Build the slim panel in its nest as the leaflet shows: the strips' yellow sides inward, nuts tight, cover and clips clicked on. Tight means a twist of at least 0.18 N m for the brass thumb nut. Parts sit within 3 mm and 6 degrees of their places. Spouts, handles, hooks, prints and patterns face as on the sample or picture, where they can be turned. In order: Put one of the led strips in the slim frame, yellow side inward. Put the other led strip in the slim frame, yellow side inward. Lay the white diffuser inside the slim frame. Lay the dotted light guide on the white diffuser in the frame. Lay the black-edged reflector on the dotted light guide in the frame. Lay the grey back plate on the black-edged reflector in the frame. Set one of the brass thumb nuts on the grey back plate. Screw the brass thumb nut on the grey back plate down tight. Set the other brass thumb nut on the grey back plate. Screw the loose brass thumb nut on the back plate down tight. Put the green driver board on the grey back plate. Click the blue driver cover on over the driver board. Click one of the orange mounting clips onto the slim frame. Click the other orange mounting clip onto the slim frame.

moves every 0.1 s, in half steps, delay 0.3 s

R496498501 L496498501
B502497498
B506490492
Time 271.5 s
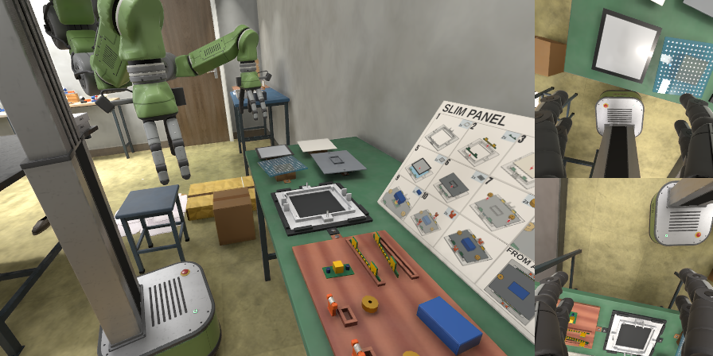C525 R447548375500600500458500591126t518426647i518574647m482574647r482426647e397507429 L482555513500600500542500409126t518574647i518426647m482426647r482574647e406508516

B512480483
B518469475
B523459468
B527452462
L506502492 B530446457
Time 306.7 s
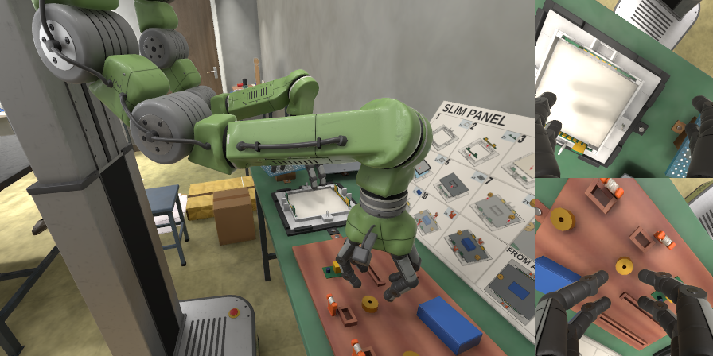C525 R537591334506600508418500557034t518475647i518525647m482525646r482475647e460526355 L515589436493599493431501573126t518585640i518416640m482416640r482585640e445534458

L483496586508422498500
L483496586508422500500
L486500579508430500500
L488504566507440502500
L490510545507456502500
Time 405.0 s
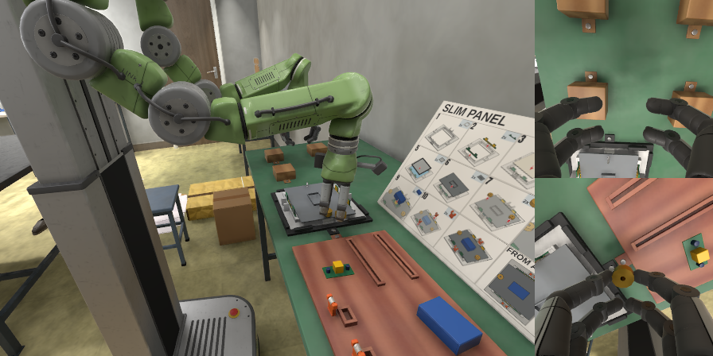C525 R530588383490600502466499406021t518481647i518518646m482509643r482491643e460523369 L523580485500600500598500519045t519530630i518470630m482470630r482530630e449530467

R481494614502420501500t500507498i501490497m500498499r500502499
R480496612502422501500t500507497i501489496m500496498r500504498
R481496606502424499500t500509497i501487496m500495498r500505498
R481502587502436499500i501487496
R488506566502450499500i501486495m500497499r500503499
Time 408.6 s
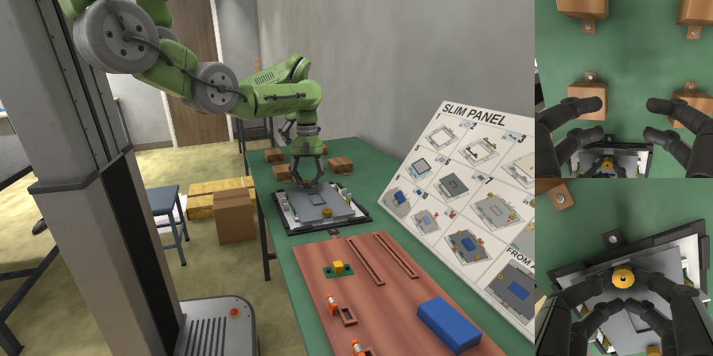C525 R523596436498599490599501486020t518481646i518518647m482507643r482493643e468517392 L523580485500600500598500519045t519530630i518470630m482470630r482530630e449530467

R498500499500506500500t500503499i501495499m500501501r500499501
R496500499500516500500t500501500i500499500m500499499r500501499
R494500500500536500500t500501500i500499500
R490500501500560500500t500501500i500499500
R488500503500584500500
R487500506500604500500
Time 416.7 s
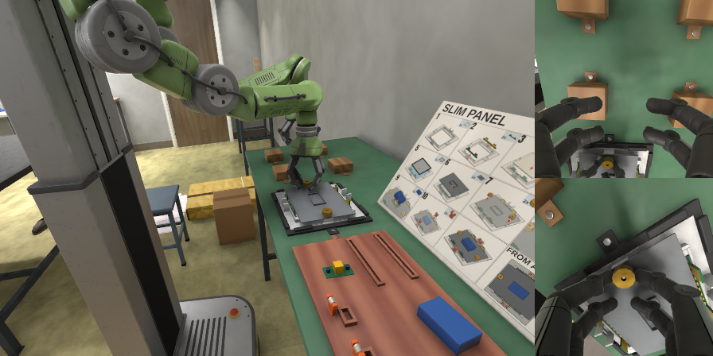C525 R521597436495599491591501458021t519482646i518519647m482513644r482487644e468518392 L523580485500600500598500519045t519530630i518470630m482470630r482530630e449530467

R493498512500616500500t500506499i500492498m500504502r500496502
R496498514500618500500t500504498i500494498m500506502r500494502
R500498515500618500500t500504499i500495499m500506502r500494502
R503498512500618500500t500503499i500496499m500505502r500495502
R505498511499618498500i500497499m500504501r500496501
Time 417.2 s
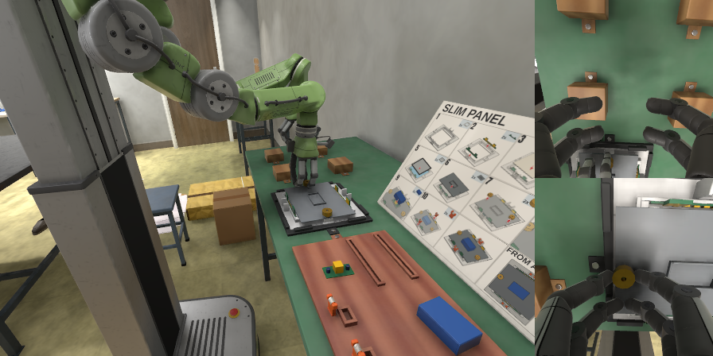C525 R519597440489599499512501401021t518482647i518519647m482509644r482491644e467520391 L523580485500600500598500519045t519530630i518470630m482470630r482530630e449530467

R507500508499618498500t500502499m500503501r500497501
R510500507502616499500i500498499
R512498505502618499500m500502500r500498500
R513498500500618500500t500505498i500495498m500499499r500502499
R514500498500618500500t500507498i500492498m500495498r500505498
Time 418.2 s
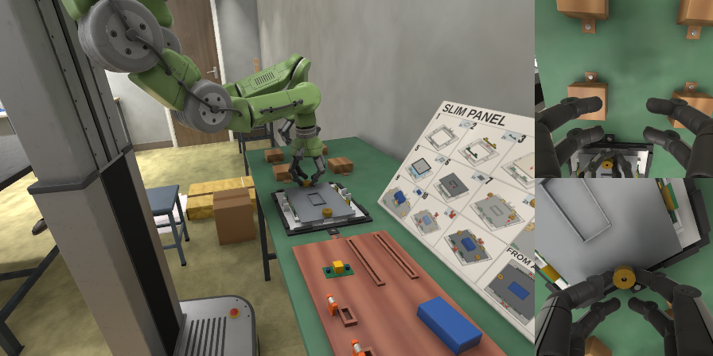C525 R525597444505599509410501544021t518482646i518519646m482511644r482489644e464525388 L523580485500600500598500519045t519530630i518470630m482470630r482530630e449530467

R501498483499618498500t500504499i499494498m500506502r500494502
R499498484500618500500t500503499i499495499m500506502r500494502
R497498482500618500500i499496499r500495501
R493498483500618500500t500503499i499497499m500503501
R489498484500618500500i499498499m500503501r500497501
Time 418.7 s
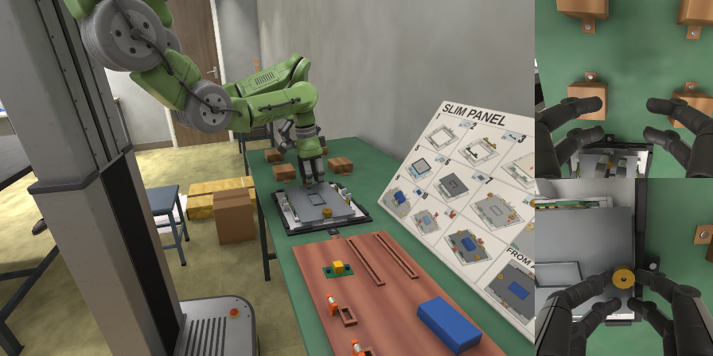C525 R527597441510599499496501600022t518481647i518519647m482512644r482488644e464525389 L523580485500600500598500519045t519530630i518470630m482470630r482530630e449530467

R488498487502614499500t500502499i499498499
R489498491502596499500t500503499i499496499m500501500r500500501
R490498495500574500500t500504498i499494498m500498499r500502499
R493498498500542500500t500506498i499492498m500495498r500505498
R498498499500516500500i499492498
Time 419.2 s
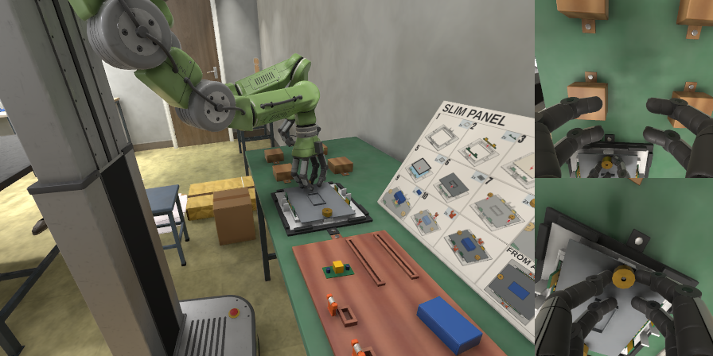C525 R525597437504599491584501554023t518481647i518520647m482517646r482483646e465525391 L523580485500600500598500519045t519530630i518470630m482470630r482530630e449530467

Rt501507498i499490497m500495498r500505498
Ri499491497
R498498499500498500500t500505499i499493498m500499500r500501500
R498498499500492500500t500502500i500498500m500501501r500499501
R499498498500484500500t499499500i500501500m500503501r500497501
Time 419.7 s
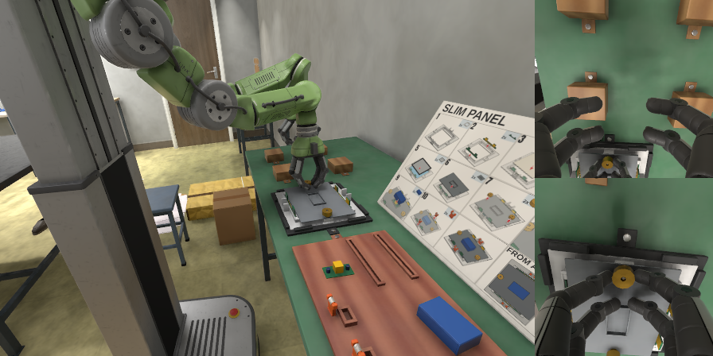C525 R524597436502599490596501530021t518481647i518519647m482511644r482489644e466524391 L523580485500600500598500519045t519530630i518470630m482470630r482530630e449530467

R502498499500464500500t500498500i500501500
R505496503500440500500t500498499i500502499m500504500r500496500
R508496506500416500500t500497500i500502500m500504500r500496500
R509496508500398500500t500495500i500505500m500507501r500493501
R505496511500390500500t500496500i500504500m500508501r500492501
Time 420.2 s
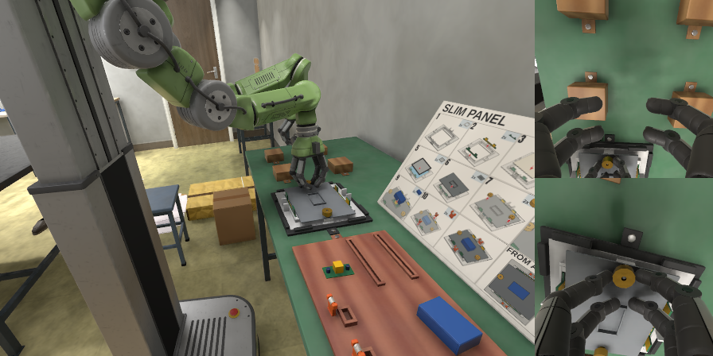C525 R525596437504599490588502548025t518480647i518521647m482513645r482487645e466524391 L523580485500600500598500519045t519530630i518470630m482470630r482530630e449530467

R503496512502388499500m500507502r500493502
R501498512502390499500m500505501r500495501
R500500513500390500500m500503501r500497501
R496498514500388500500
R493498512500388500500
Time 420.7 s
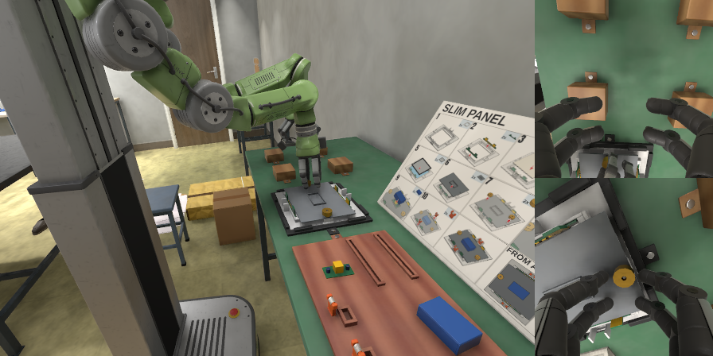C525 R527596439509599496523501597034t518475647i518525647m482521646r482479646e464525390 L523580485500600500598500519045t519530630i518470630m482470630r482530630e449530467

R490498509500388500500m500501500r500499500
R486500508500388500500
R483500505500390500500
R484498503500388500500
R484498501500390500500
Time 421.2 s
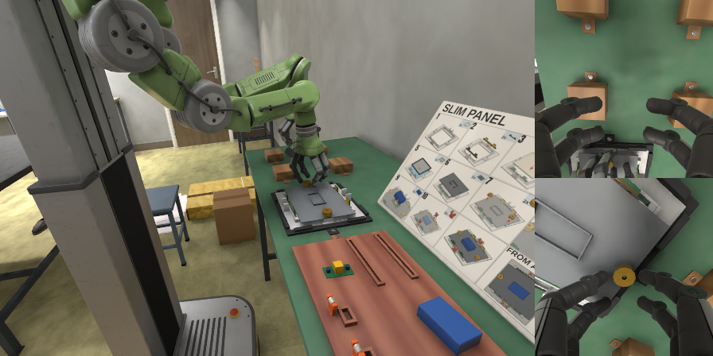C525 R526596444507600507422501563035t518475647i518525647m482524646r482476647e464525389 L523580485500600500598500519045t519530630i518470630m482470630r482530630e449530467

R485498498500388500500
R484498494500388500500
R485498492500388500500
R486500489500388500500
R490498486500388500500
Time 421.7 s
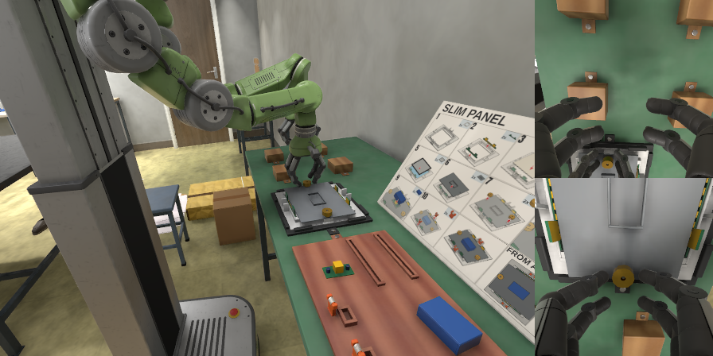C525 R522596445499600510403501477035t518475647i518525647m482525646r482475646e464524389 L523580485500600500598500519045t519530630i518470630m482470630r482530630e449530467

R491498484501390502500
R495498483500390500500
R497498484500388500500
R499498484500388500500
R504498484500388500500e507480508 Le502502499
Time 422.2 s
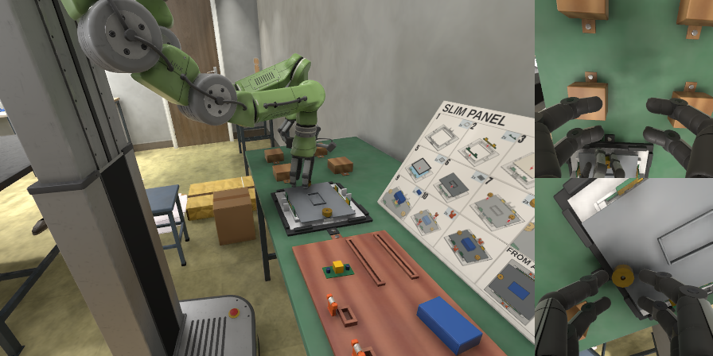C525 R519596441490599503478501402035t518475647i518526647m482525646r482475646e466521390 L523580485500600500598500519045t519530630i518470630m482470630r482530630e449530467

R506500486500388500500
R509500487500388500500
R509502489500392500500
R508502493500408500500
R507502494500428500500
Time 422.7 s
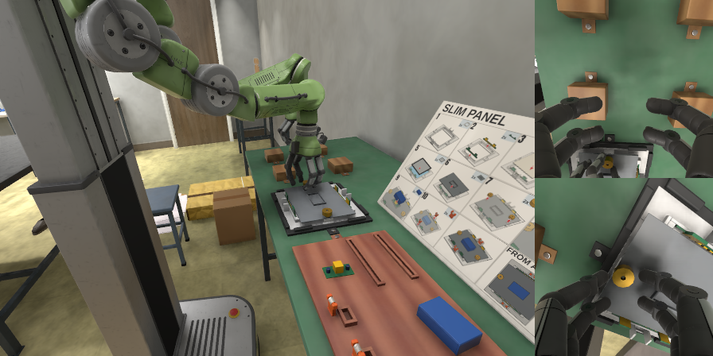C525 R520596437492599493572501431035t518475647i518526647m482525646r482475646e468518392 L523580485500600500598500519045t519530630i518470630m482470630r482530630e449530467

R503500497500458500500
R499498498500484500500
R499498498
hold
Rt500503500i500497500m500498500r500503500
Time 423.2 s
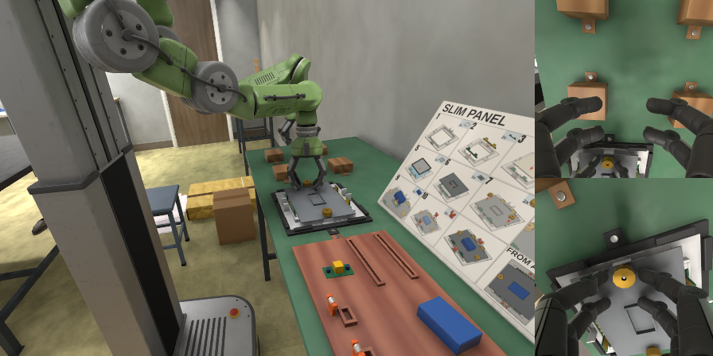C525 R522597436498599490599501488035t518475647i518525647m482525646r482475646e468516392 L523580485500600500598500519045t519530630i518470630m482470630r482530630e449530467

R498498499500504500500t500505500i500495500m500495500r500505500
R498498499500508500500t500505500i500495500
R496498499500518500500t500505500i500495500m500495500r500505500
R494498500500532500500t500504499i500494499m500495499r500506499
R492498500502554499500t500512496i500482494m500483494r500517494
R488500503502578499500t500519492i500472487m500474488r500526488
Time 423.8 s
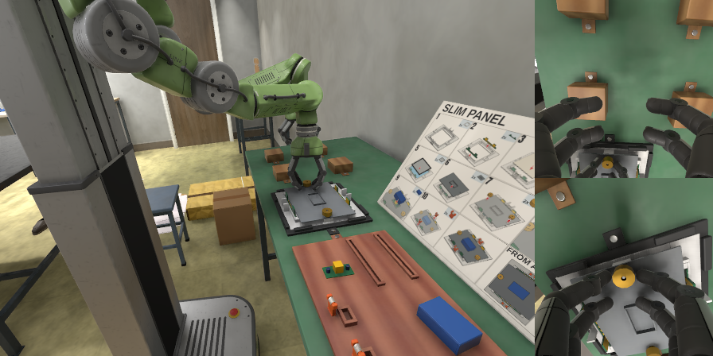C525 R522596436497599490599501486026t518479647i518522647m482521646r482479646e468516393 L523580485500600500598500519045t519530630i518470630m482470630r482530630e449530467

R487500506500598500500t500516493i500476489m500481491r500518491
R488498510500610500500t500512495i500483493m500496498r500504498
R489498512500614500500t500508497i500488496m500501501r500499501
R493498512500616500500t500505498i500492497m500505502r500496502
R496498514500618500500t500504499i500494498m500506503r500494503
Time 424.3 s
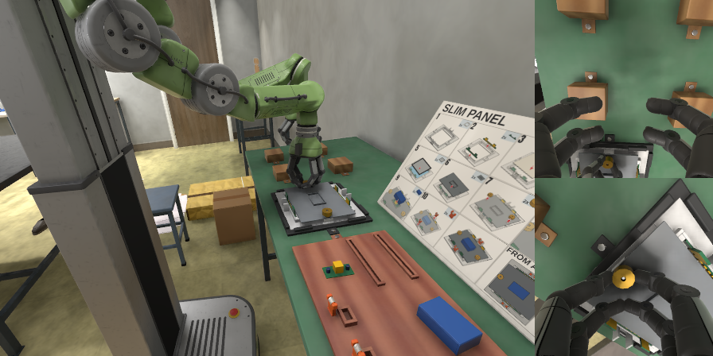C525 R520597437492599493575501434020t518482646i518518646m482506641r482495641e468517392 L523580485500600500598500519045t519530630i518470630m482470630r482530630e449530467

R500498515499618498500t500503499i500495498m500507502r500493502
R502498514499616498500
R505498511500616500500m500502501
R509498510502618499500t501507498i500491497m500497499r500503499
R510498507502618499500t501511496i500487495m500491497r500509497
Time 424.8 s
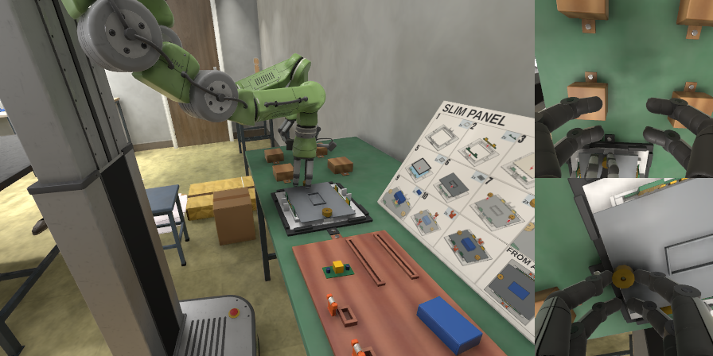C525 R519597441490599502490501400022t518481646i518519646m482511644r482490644e467520390 L523580485500600500598500519045t519530630i518470630m482470630r482530630e449530467

R512498505500616500500i500485495r500510497
R513498500500618500500t500511496m500493498
R514498498500618500500t500509497i500487496m500499500r500501500
R515498494500618500500t500507498i500491497m500503501r500497501
R512498492500618500500t500505499i500493498m500505502r500495502
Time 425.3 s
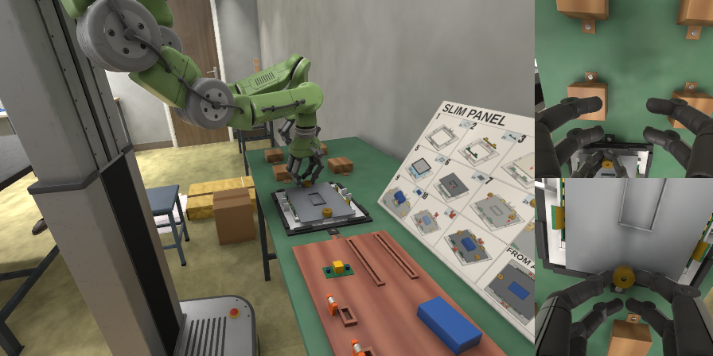C525 R521597445497599510408501460021t519482646i518519646m482509643r482491643e465523389 L523580485500600500598500519045t519530630i518470630m482470630r482530630e449530467

R511498488500618500500t500504499i500494498m500506502r500494502
R508498485500616500500t500503499i500495499m500505502r500494502
R506498484500616500500i500496499m500504501
R501500483500618500500t500502499i500496499m500503501r500497501
R499500484500618500500m500503501r500497501
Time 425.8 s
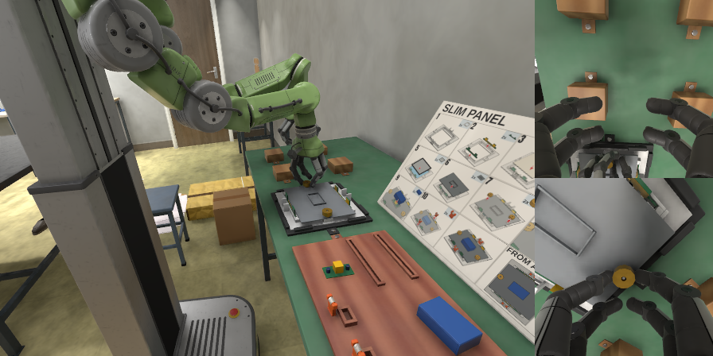C525 R526597444507599507421501562021t518482647i518519646m482510644r482490644e464525389 L523580485500600500598500519045t519530630i518470630m482470630r482530630e449530467

R497498482500616500500t500503499i500495499m500501500r500499500
R493498483500618500500t500506498i500492498m500497499r500503499
R489498484500618500500t500508498i500490497m500494498r500506498
R488498487500614500500i500489497m500494498r500506498
R489498491500598500500t500507498i500491497m500497499r500503499
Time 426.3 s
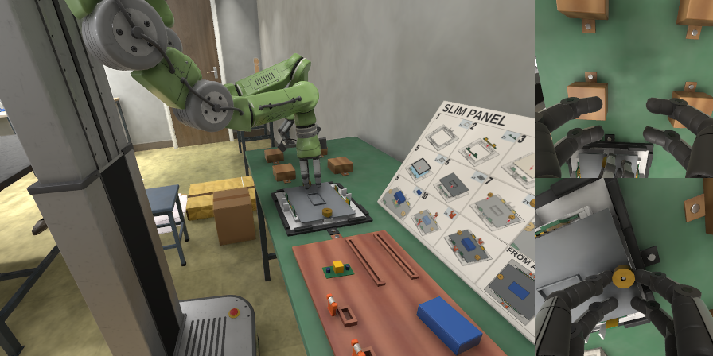C525 R527597439509600497526501597023t518481647i518520647m482516646r482485646e464525390 L523580485500600500598500519045t519530630i518470630m482470630r482530630e449530467

R490498495500574500500t500505499i500493498m500501501r500499501
R493498496500542500500t500504498i500495498m500504501r500497501
Rt500503499i500496499r500496502
R499500498500502500500m500504501r500496501
Ri500497499m500503501
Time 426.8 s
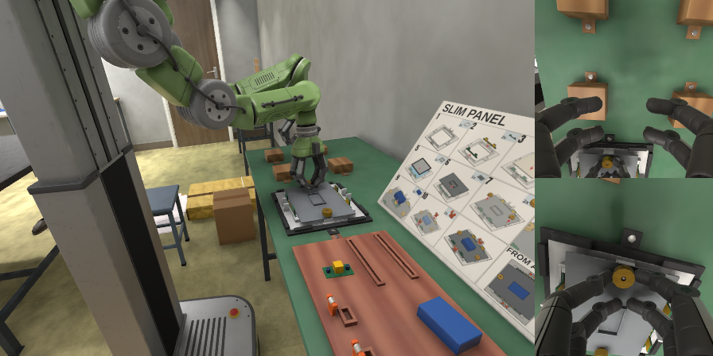C525 R525597437503599490591501542021t518482647i518519647m482510644r482490644e466524391 L523580485500600500598500519045t519530630i518470630m482470630r482530630e449530467

R498498499t501502499m500503501r500497500
Ri500498499r500499500
R499498498499494498500t500501500i500499500m500499500
R502498499500484500500t499499500i500499500r500501500
R502498501500462500500t499499500i500501500m500500499r500499500
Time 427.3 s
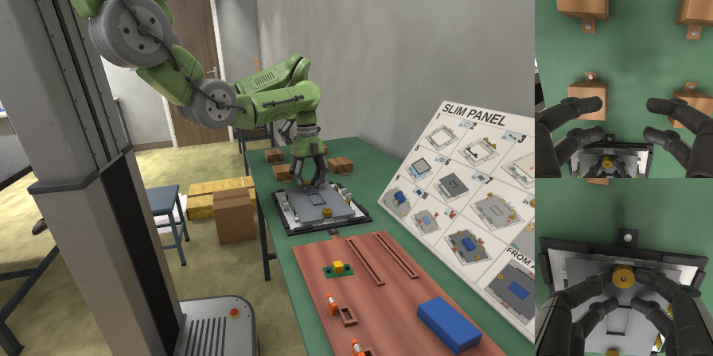C525 R524597436502599490595501531023t518481647i518520647m482516646r482485645e466524391 L523580485500600500598500519045t519530630i518470630m482470630r482530630e449530467

R505496503500440500500t500498500i500502500m500502500
R507496504500416500500t500497500i500503500m500503500r500497500
R509494508500398500500t500495500i500505500m500506501r500493501
R507496510500390500500i500504500m500507501r500493501
R503498512500390500500m500506501r500494501
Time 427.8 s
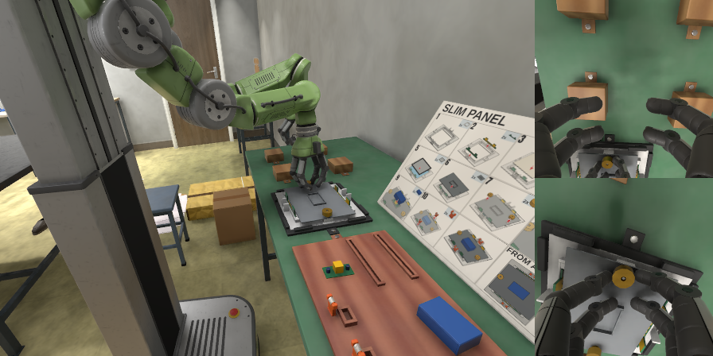C525 R525596437504599490587501549025t518480647i518520647m482515645r482484645e466524391 L523580485500600500598500519045t519530630i518470630m482470630r482530630e449530467

R500500513500390500500
R498498513502390499500m500502500r500498500
R495500512500388500500
R493498512500388500500m500501500r500499500
R488498510500388500500
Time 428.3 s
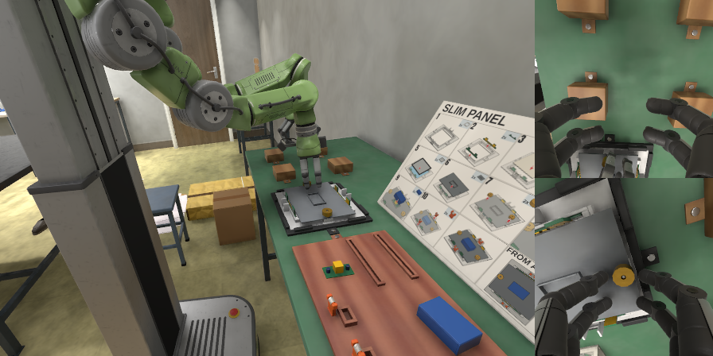C525 R527596440510599498502501600035t518475647i518525647m482523646r482477647e464525390 L523580485500600500598500519045t519530630i518470630m482470630r482530630e449530467

R488498508500390500500
R485498506500390500500
R485498504500388500500
R483500499500388500500
R482498497500390500500
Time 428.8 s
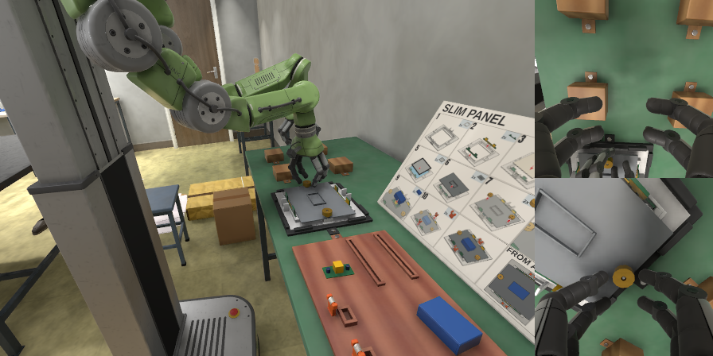C525 R525596444506599508416501554035t518474647i518526647m482524646r482475646e463525388 L523580485500600500598500519045t519530630i518470630m482470630r482530630e449530467

R484500494500388500500
R485498492500388500500
R488498489500390500500
R490498486500390500500
R492498486500388500500
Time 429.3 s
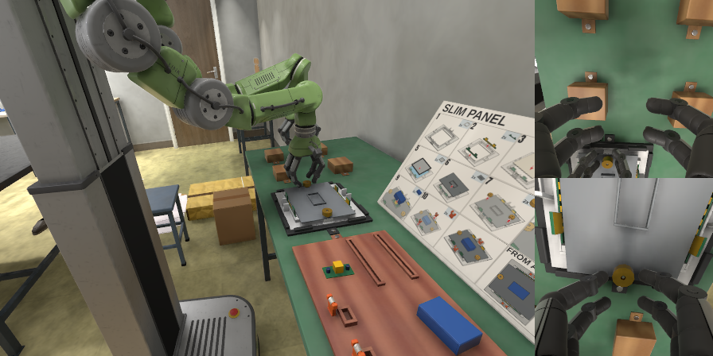C525 R522596444498599510406501466035t518474647i518526647m482524646r482475646e465523389 L523580485500600500598500519045t519530630i518470630m482470630r482530630e449530467

R493498483500388500500
R497498482500388500500
R499500484500388500500
R504498484500390500500
R506498486500390500500
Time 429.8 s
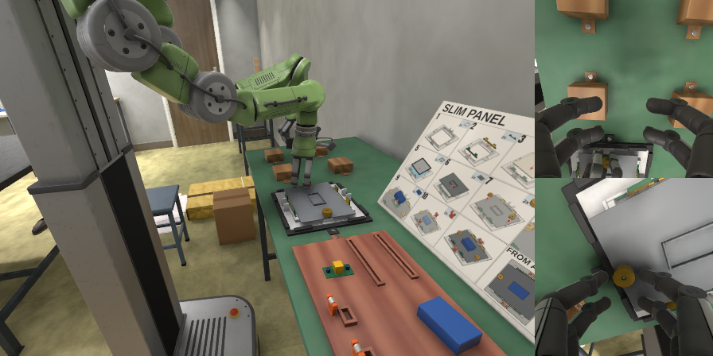C525 R519596441490599502489501401035t518474647i518526647m482524646r482475646e467520390 L523580485500600500598500519045t519530630i518470630m482470630r482530630e449530467

R509500487500388500500
R509502489500390500500
R508502493500406500500
R507502496500428500500
R503500497500458500500
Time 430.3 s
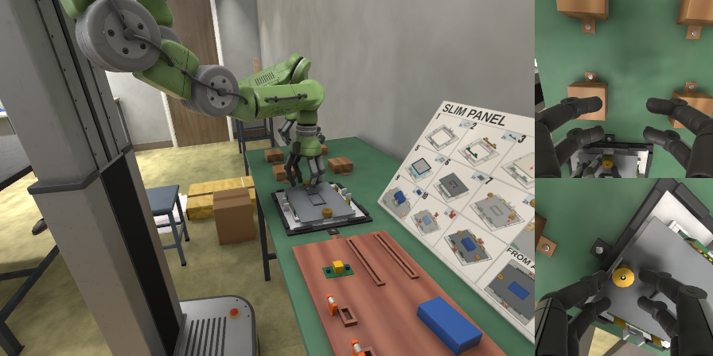C525 R521596437493599493579501439035t518474647i518526647m482524646r482475646e468518392 L523580485500600500598500519045t519530630i518470630m482470630r482530630e449530467

hold
hold
hold
R498500499500504500500t501506499i500494499m500496500r500505500
R498500499500508500500
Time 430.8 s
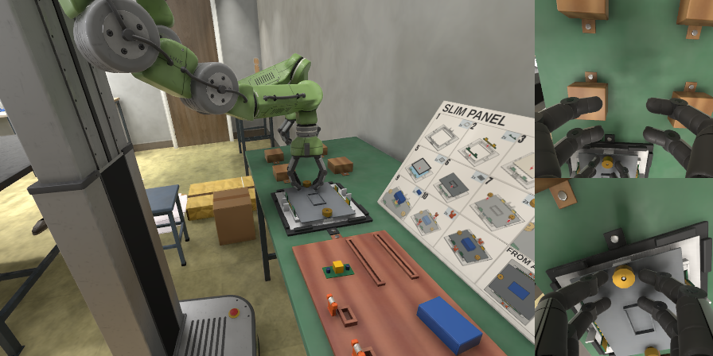C525 R522596436498599490599501489035t518474647i518526647m482524646r482475646e468517392 L523580485500600500598500519045t519530630i518470630m482470630r482530630e449530467

R496498499500518500500t500506500i500494500m500496500r500505500
R493498498500532500500t500501500i500499500m500499500r500501500
R492498500500554500500t500508497i500487496m500487496r500513496
R490500501499576498500t500519492i500472487m500473488r500527488
R487498506499598498500t500525488i500465481m500466482r500534481
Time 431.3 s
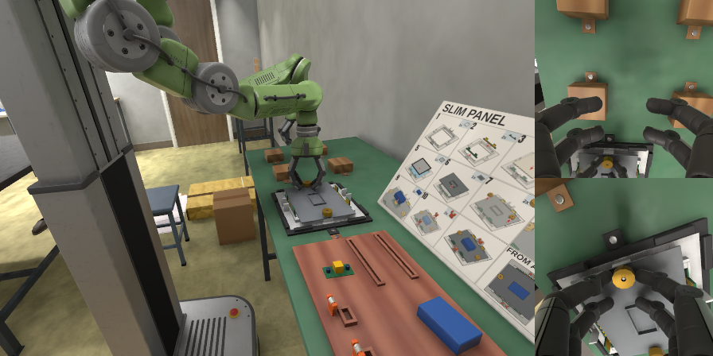C525 R522597436497599490598501482024t519480646i518521646m482521646r482480646e468517393 L523580485500600500598500519045t519530630i518470630m482470630r482530630e449530467

R488498508502610499500t500522490i500470485m500480490r500520489
R491498511502616499500t500519492i500473488m500488495r500513494
R493498512500618500500t500515494i500478491m500492497r500508497
R496498514500618500500t500513496i500482493m500496499r500505499
R498498515500618500500t500510497i500485495m500498500r500502500
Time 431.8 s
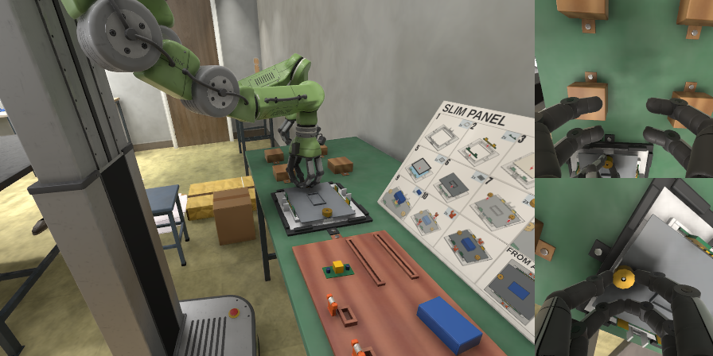C525 R520597438492599493569501427019t518482646i518518646m482505641r482495641e468518392 L523580485500600500598500519045t519530630i518470630m482470630r482530630e449530467

R502498514500618500500t500509498i500487496m500500501r500500501
R506498513500616500500t500507498i500490497m500503501r500497501
R509498510499616498500t500505499i500492498m500505502r500495502
R510498507499618498500t500504499i500494498m500506502r500494502
R512500505502618499500t500503499i500495499m500506502r500494502
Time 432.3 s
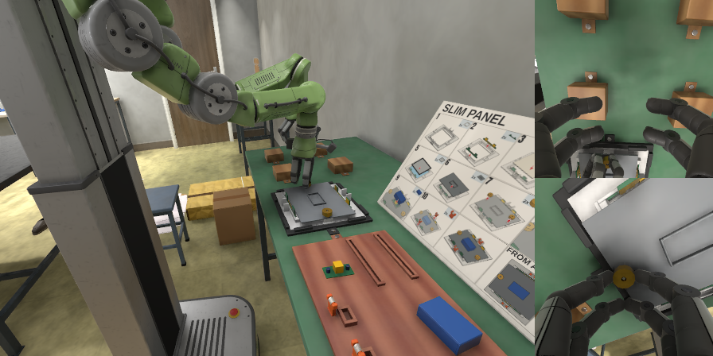C525 R519597442491599505459501409021t518482646i518519646m482507643r482494643e467521390 L523580485500600500598500519045t519530630i518470630m482470630r482530630e449530467

R513500502502618499500t500503499i500496499m500505501
R514500498500618500500t500502499m500504501r500497501
R513498496500616500500i500497499r500497501
R512498492500616500500m500502501
R512500490500618500500r500499500
